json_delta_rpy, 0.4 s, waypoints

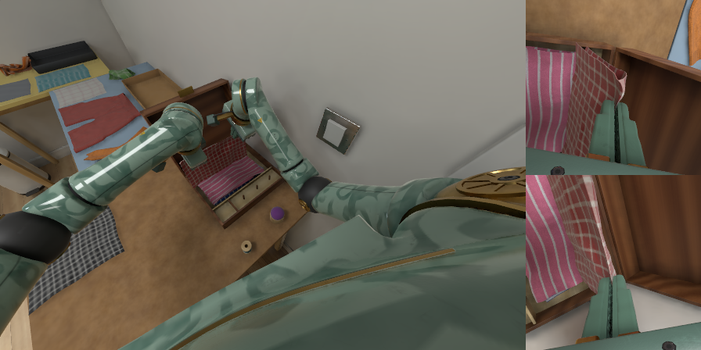R 570 -153 199, 46 11 -88, 86 20 47, 2. L 530 10 201, 47 11 -88, 86 20 48, 2. Base. Camera 112 -32 619, 51 -25 -82, -45 -89 0

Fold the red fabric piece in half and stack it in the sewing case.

{"right": {"position": {"x": 36.4, "y": -6.7, "z": -6.5}, "rotation": {"roll": 0.1, "pitch": -1.5, "yaw": 1.4}, "grip": 0.00}, "left": {"position": {"x": 33.2, "y": -7.4, "z": -6.4}, "rotation": {"roll": 0.7, "pitch": -1.5, "yaw": 1.3}, "grip": 0.00}}
